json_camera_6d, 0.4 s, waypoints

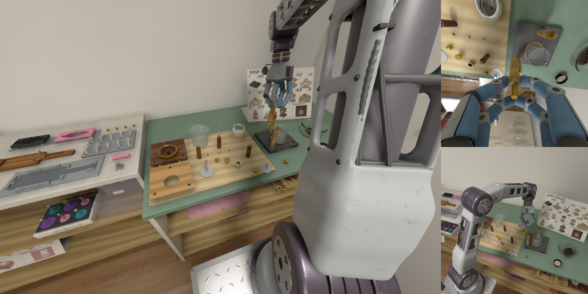R 228 -169 588, 12 86 49, 88 -32 35, 13, tips 18 -14 146, 18 15 146, -18 5 142, -18 -5 142. Head -18 43. Camera 1313, 0 -74 -68
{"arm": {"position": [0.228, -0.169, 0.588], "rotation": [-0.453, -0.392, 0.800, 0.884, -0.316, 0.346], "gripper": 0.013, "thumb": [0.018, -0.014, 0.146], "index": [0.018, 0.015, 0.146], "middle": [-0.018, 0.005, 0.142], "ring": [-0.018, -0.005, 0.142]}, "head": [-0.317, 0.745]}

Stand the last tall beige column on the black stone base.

{"arm": {"position": [0.363, -0.161, 0.609], "rotation": [-0.452, -0.387, 0.804, 0.883, -0.319, 0.343], "gripper": 0.000, "thumb": [0.018, 0.007, 0.136], "index": [0.018, -0.015, 0.130], "middle": [-0.018, -0.013, 0.132], "ring": [-0.018, 0.014, 0.132]}, "head": [-0.319, 0.744]}
